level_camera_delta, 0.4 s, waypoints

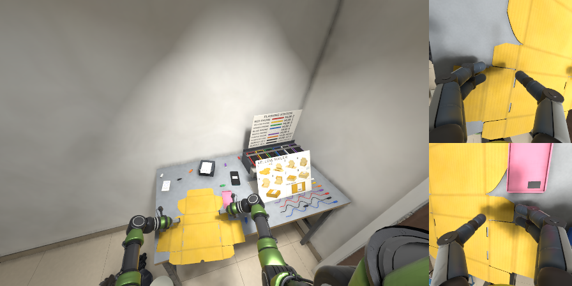R 71 906 490, -34 90 26, 93 29 21, 50, tips 0 -34 145, 12 33 146, -12 33 146. L -242 906 428, 21 90 39, 94 -29 17, 50, tips 0 34 145, 12 -33 146, -12 -33 146. Base. Head -13 37. Camera 1776, 0 60 80, 100 0 0

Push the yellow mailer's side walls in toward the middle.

R503509500523514475501t500500500i500500500m500499500 L502509528512504532501t500500500i500500500m500500500 B500500500
